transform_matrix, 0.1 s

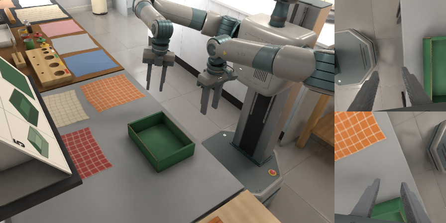R 534 -210 902, 14 1 -99, -81 58 -11, 46. L 454 50 921, 0 1 -100, 100 0 0, 51. Base. Camera 1086 564 1549, -49 -60 -64, -79 61 4
right matrix: -0.572 -0.808 0.142 0.534 -0.815 0.579 0.014 -0.210 -0.094 -0.108 -0.990 0.902; gripper: 0.046
left matrix: -0.002 1.000 -0.004 0.454 1.000 0.002 0.007 0.050 0.007 -0.003 -1.000 0.921; gripper: 0.051
base: 0.000 0.000 0.000

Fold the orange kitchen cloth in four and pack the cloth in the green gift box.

right matrix: -0.393 -0.915 0.093 0.507 -0.918 0.396 0.020 -0.226 -0.055 -0.077 -0.996 0.900
left matrix: -0.011 1.000 0.004 0.450 1.000 0.011 0.004 0.016 0.004 0.004 -1.000 0.912
